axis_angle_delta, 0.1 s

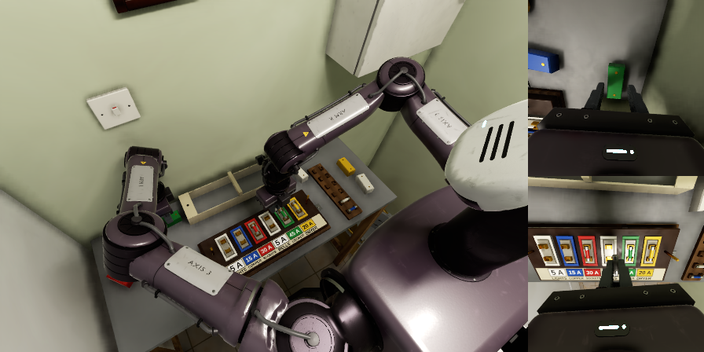R 410 51 979, 0 0 -100, 10 -100 0, 9. L 598 352 908, 0 0 -100, 100 3 0, 43. Base. Camera 83 298 1734, 48 -30 -82, -51 -86 2

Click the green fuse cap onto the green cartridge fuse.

right position: -0.4 1.5 -1.3; rotation: 0.05 -0.01 -1.00 4.0; gripper: 0.0
left position: 0.0 0.0 0.0
base: 0.0 0.0 0.0
